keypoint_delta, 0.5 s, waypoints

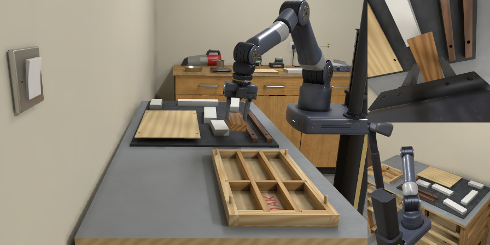R 189 311 1200, -10 99 4, 99 10 3, 54. Base. Camera 409, 0 27 96, 100 -1 0

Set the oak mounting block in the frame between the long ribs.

R505499492508501501489500496 B500500500
